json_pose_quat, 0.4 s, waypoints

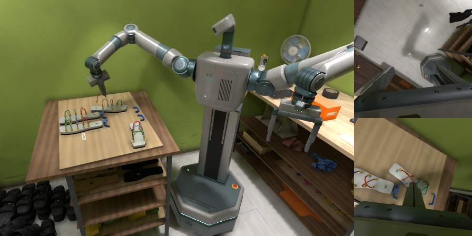R 210 -752 164, -39 -13 -91, -82 49 28, 2. L 472 380 319, 0 0 -100, 0 -100 0, 128. Base. Camera 1315 276 833, -79 -34 -51, -42 91 4
{"right": {"position": [0.210, -0.752, 0.164], "rotation": [0.207, 0.502, -0.839, -0.044], "gripper": 0.002}, "left": {"position": [0.472, 0.380, 0.319], "rotation": [0.000, -1.000, -0.001, 0.001], "gripper": 0.128}, "base": [0.000, 0.000, 0.000]}

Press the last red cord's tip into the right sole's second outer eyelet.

{"right": {"position": [0.206, -0.743, 0.114], "rotation": [0.267, 0.462, -0.839, 0.105], "gripper": 0.000}, "left": {"rotation": [0.000, -1.000, -0.001, 0.000]}}
